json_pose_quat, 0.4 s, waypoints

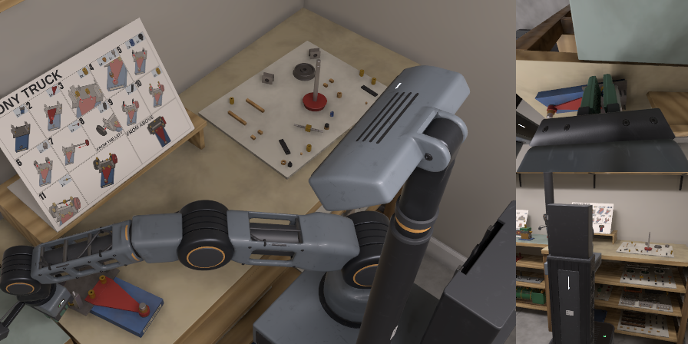R 501 440 59, 4 -12 -99, 97 25 1, 9. Base. Camera -205 616 1186, 43 -49 -76, -75 -66 0
{"arm": {"position": [0.501, 0.440, 0.059], "rotation": [0.051, 0.610, 0.790, -0.034], "gripper": 0.009}, "base": [0.000, 0.000, 0.000]}

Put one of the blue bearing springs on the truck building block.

{"arm": {"position": [0.502, 0.439, 0.058], "rotation": [0.051, 0.610, 0.790, -0.033], "gripper": 0.007}}
